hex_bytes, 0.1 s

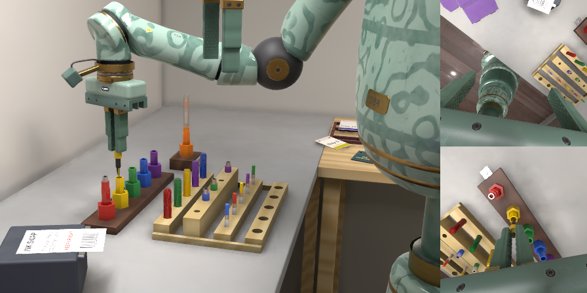R -182 302 1058, 0 100 0, -80 0 60, 8. L 2 99 768, 0 100 0, -21 0 98, 110. Base. Camera 1238, 0 28 96, 100 -2 0

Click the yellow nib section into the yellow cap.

7FC7FD84E800800800F1F800800800800800800000800800800
